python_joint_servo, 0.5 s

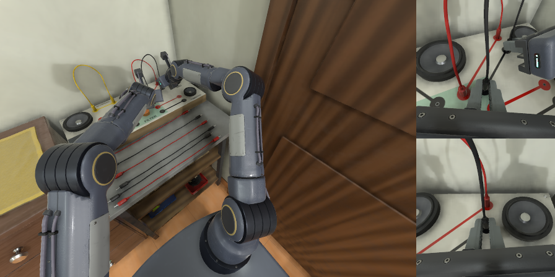R joints 21 44 22 61 -26 27 -14, 757 -327 73, 76 12 -63, 15 -99 0, 11. L joints -44 68 -11 47 -30 31 32, 678 -231 76, 71 -32 -63, -41 -91 0, 11. Torso joints 296. Base. Camera 33 -49 545, 50 -39 -77, -62 -79 0
right.servo_j([0.374, 0.776, 0.380, 1.062, -0.445, 0.474, -0.237])
right.gripper.move(0.011)
left.servo_j([-0.766, 1.188, -0.189, 0.814, -0.526, 0.541, 0.553])
left.gripper.move(0.011)
torso.move(0.296)
base.move(0.000, 0.000, 0.000)

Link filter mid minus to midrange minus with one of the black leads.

right.servo_j([0.385, 0.795, 0.378, 1.076, -0.443, 0.447, -0.240])
right.gripper.move(0.000)
left.servo_j([-0.760, 1.208, -0.193, 0.827, -0.525, 0.518, 0.564])
left.gripper.move(0.000)
torso.move(0.295)
